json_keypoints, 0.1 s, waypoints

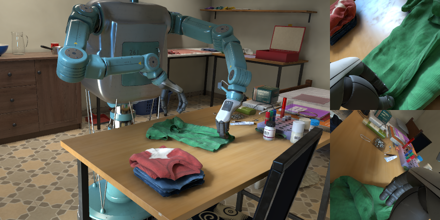R 370 -12 91, 2 3 -100, 39 92 4, 39, tips 15 20 124, 21 74 125, 4 74 125. L 569 84 29, -6 30 -95, -18 94 31, 0, tips 15 -45 122, 16 -59 125, 4 -54 123. Base. Camera 1246 -840 440, -71 64 -28, 66 75 4
{"right": {"points": [368.5, -15.3, 211.2, 358.9, -38.7, 90.2, 382.0, 15.7, 92.3], "thumb": [14.8, 19.7, 124.2], "index": [21.2, 73.6, 124.8], "middle": [3.9, 74.1, 125.0]}, "left": {"points": [576.1, 48.2, 143.5, 566.8, 93.5, 32.3, 570.3, 74.8, 26.2], "thumb": [15.3, -44.6, 122.1], "index": [16.1, -59.1, 125.0], "middle": [3.9, -53.5, 122.8]}, "base": [0.0, 0.0, 0.000]}

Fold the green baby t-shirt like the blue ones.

{"right": {"points": [364.7, -1.2, 215.6, 349.8, -25.5, 95.3, 380.9, 24.4, 95.8], "thumb": [15.1, 20.5, 124.2], "index": [21.1, 72.7, 124.8], "middle": [3.9, 74.0, 124.9]}, "left": {"points": [575.2, 49.0, 143.7, 566.8, 93.6, 32.2, 570.4, 74.8, 26.2], "thumb": [18.4, -67.7, 110.1], "index": [19.3, -37.9, 116.1], "middle": [4.4, -49.2, 120.8]}, "base": [0.1, 0.0, 0.000]}
